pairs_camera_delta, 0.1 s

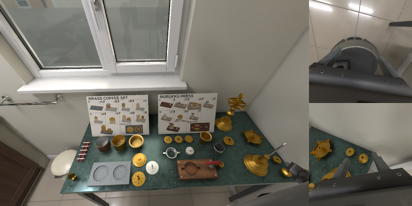R 753 356 664, 55 18 82, 65 53 -55, 68. L -297 924 626, 0 64 77, 0 -77 64, 110. Base. Camera 1624, 0 -72 -69

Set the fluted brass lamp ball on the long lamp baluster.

R: position x=+6 y=+6 z=+6 rotation rx=-0.1 ry=+0.2 rz=+0.0 | L: position x=+0 y=+0 z=+0 | base forward=+0 left=+0 turn_left=+0.0
